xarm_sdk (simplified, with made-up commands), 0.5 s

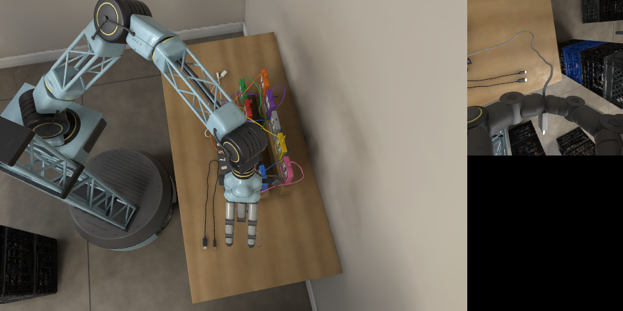R 12 -759 420, -35 -15 -92, -87 -30 38, 0, tips 0 -13 158, 30 105 172, 0 7 160, -30 104 171. Base. Camera -185 -817 1420, 32 14 -94, 39 -92 0
arm.set_servo_cartesian([11.8, -758.9, 420.3, 157.6, -1.7, -70.2])
arm.set_gripper_position(0)
arm.move_thumb(0.0, -12.5, 157.9)
arm.move_index(30.3, 104.8, 171.6)
arm.move_middle(0.0, 7.2, 160.3)
arm.move_ring(-30.3, 104.3, 171.2)
base.move(0.0, 0.0, 0.0)

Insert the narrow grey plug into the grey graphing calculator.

arm.set_servo_cartesian([13.7, -759.1, 435.4, 146.1, -1.5, -69.9])
arm.move_thumb(0.0, -10.5, 156.9)
arm.move_index(30.3, 109.4, 168.4)
arm.move_middle(0.0, 3.7, 158.2)
arm.move_ring(-30.3, 109.6, 168.3)
base.move(0.3, 0.0, 0.0)
